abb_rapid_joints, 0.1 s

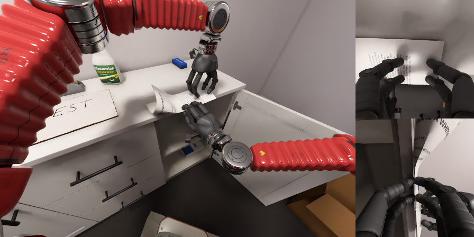R joints 101 30 -111 128 -29 -57 108, 549 82 822, 71 70 0, 0 0 100, 0, tips 18 -6 146, 18 7 146, -18 7 146, -18 -6 146. L joints 132 11 -113 68 -60 85 5, 644 51 852, 0 0 -100, 70 -71 0, 40, tips 18 28 147, 18 -27 147, -18 -27 147, -18 29 147. Torso joints 197. Head 16 44. Camera 191 22 1119, 69 20 -70, 28 -96 0
T_ROB_R: MoveAbsJ [100.6,30.2,-110.8,127.5,-28.9,-57.4,108.4], vmax, fine, tool0;
T_ROB_R: g_MoveTo 0.0;
T_ROB_R: Set_thumb [18.4,-5.6,146.1];
T_ROB_R: Set_index [18.4,6.8,145.7];
T_ROB_R: Set_middle [-18.4,7.4,146.2];
T_ROB_R: Set_ring [-18.4,-5.8,146.1];
T_ROB_L: MoveAbsJ [132.2,11.2,-113.4,68.1,-59.6,84.6,4.8], vmax, fine, tool0;
T_ROB_L: g_MoveTo 39.6;
T_ROB_L: Set_thumb [18.3,28.1,146.6];
T_ROB_L: Set_index [18.4,-27.5,146.8];
T_ROB_L: Set_middle [-18.4,-27.2,146.7];
T_ROB_L: Set_ring [-18.4,29.0,147.0];
Set_torso [197.4];
Set_head [16.0,44.1];

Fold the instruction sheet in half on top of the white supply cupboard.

T_ROB_R: MoveAbsJ [100.6,30.3,-110.8,127.5,-28.8,-57.3,108.5], vmax, fine, tool0;
T_ROB_R: g_MoveTo 0.3;
T_ROB_R: Set_thumb [18.3,24.0,126.4];
T_ROB_R: Set_index [18.4,-34.1,115.5];
T_ROB_R: Set_middle [-18.4,-33.8,114.7];
T_ROB_R: Set_ring [-18.4,35.0,115.2];
T_ROB_L: MoveAbsJ [135.7,17.0,-113.6,76.7,-59.2,84.4,6.8], vmax, fine, tool0;
T_ROB_L: g_MoveTo 40.8;
T_ROB_L: Set_thumb [18.3,27.8,146.1];
T_ROB_L: Set_index [18.4,-28.6,146.5];
T_ROB_L: Set_middle [-18.4,-27.7,146.5];
T_ROB_L: Set_ring [-18.4,27.8,147.0];
